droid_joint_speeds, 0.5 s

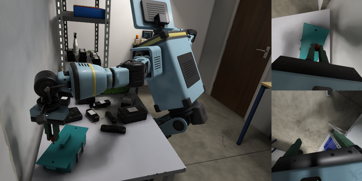R joints 27 108 17 121 -69 90 -146, 384 -416 976, 0 0 -100, 0 100 0, 110. L joints 107 122 -84 60 100 -89 -119, 55 832 893, 0 -1 -100, 85 53 -1, 14. Torso joints 333. Base. Camera -452 1104 1343, 50 -76 -41, -81 -58 11

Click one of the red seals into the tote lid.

[0.00, 0.00, 0.00, 0.00, 0.00, 0.00, 0.00, 0.00, 0.10, -0.11, -0.17, -0.40, 0.01, 0.06, -0.38, 1.00, 0.000, 0.000, 0.000, 0.000]
